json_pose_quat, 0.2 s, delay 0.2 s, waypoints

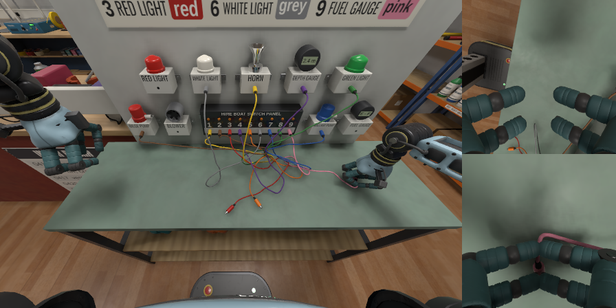R 425 -448 18, 0 -1 -100, 41 91 -1, 0, tips 19 -5 108, 19 6 108, -19 6 106, -19 -5 106. L 362 326 221, 0 0 -100, 96 27 0, 25, tips 19 21 109, 19 -21 109, -19 -21 109, -19 21 109. Base. Head 0 48. Camera 131 0 503, 67 0 -74, 0 -100 0
{"right": {"position": [0.425, -0.448, 0.018], "rotation": [0.002, 0.211, 0.977, -0.003], "gripper": 0.000, "thumb": [0.019, -0.005, 0.108], "index": [0.019, 0.006, 0.108], "middle": [-0.019, 0.006, 0.106], "ring": [-0.019, -0.005, 0.106]}, "left": {"position": [0.362, 0.326, 0.221], "rotation": [0.000, 0.605, 0.796, -0.001], "gripper": 0.025, "thumb": [0.019, 0.021, 0.109], "index": [0.019, -0.021, 0.109], "middle": [-0.019, -0.021, 0.109], "ring": [-0.019, 0.021, 0.109]}, "base": [0.000, 0.000, 0.000], "head": [-0.001, 0.838]}

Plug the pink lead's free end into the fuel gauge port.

{"right": {"position": [0.425, -0.449, 0.006], "rotation": [0.001, 0.211, 0.977, -0.002], "thumb": [0.019, 0.002, 0.103], "index": [0.019, -0.004, 0.099], "middle": [-0.019, -0.001, 0.101], "ring": [-0.019, 0.001, 0.102]}, "left": {"position": [0.362, 0.327, 0.221], "rotation": [0.001, 0.603, 0.798, -0.001], "gripper": 0.026, "thumb": [0.019, 0.022, 0.109], "index": [0.019, -0.022, 0.109]}, "head": [-0.018, 0.828]}
